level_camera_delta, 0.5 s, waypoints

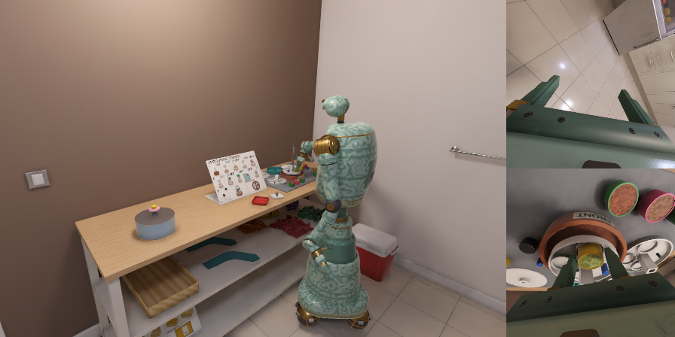R 352 676 2090, -31 94 13, -38 0 -93, 51. L 437 1033 1263, 49 60 -63, -29 -57 -77, 110. Base. Camera 1621, 0 30 95, 100 0 0

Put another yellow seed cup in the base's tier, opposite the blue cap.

R501483500500500501502 L500500500 B500500500
